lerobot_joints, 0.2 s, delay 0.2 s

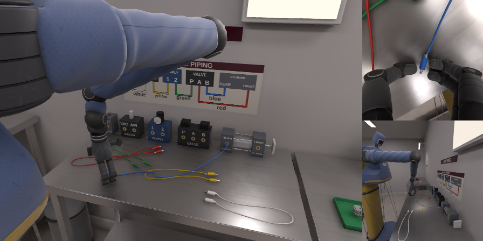R joints 89 21 -120 119 -64 -15 -42, 544 -41 4, 0 -1 -100, -69 -72 1, 23, tips 0 -23 159, 15 22 160, -15 22 160. Torso joints 880. Base. Camera -143 -530 636, 88 23 -43, 25 -97 1
{"j1.pos": 88.9, "j2.pos": 21.5, "j3.pos": -120.0, "j4.pos": 119.0, "j5.pos": -64.3, "j6.pos": -15.5, "j7.pos": -41.9, "grip.pos": 15, "thumb_x.pos": 0.0, "thumb_y.pos": -23.4, "thumb_z.pos": 158.8, "index_x.pos": 15.2, "index_y.pos": 21.9, "index_z.pos": 159.9, "middle_x.pos": -15.2, "middle_y.pos": 22.1, "middle_z.pos": 160.0, "t1.pos": 879.9, "forward.pos": 0.0, "left.pos": 0.0, "turn_left.pos": 0.0}

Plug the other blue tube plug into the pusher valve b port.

{"j1.pos": 89.0, "j2.pos": 23.1, "j3.pos": -120.3, "j4.pos": 118.6, "j5.pos": -63.8, "j6.pos": -15.3, "j7.pos": -44.0, "grip.pos": 15, "thumb_x.pos": 0.0, "thumb_y.pos": -23.3, "thumb_z.pos": 158.8, "index_x.pos": 15.2, "index_y.pos": 22.4, "index_z.pos": 160.0, "middle_x.pos": -15.2, "middle_y.pos": 21.6, "middle_z.pos": 160.1, "t1.pos": 879.9, "forward.pos": 0.0, "left.pos": 0.0, "turn_left.pos": 0.0}
